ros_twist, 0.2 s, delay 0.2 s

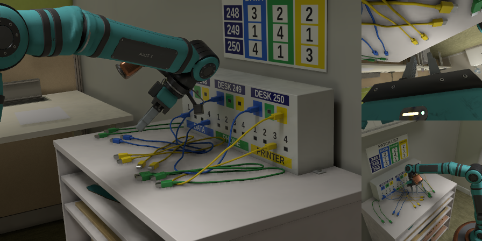R 689 101 98, -45 53 -71, -75 -66 -1, 28. Camera -194 -963 436, 67 70 -24, 71 -70 -6

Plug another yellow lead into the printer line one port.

twist: {linear: {x: -0.022, y: 0.015, z: -0.069}, angular: {x: 0.07, y: 0.10, z: 0.07}}
gripper: {position: 0.028}
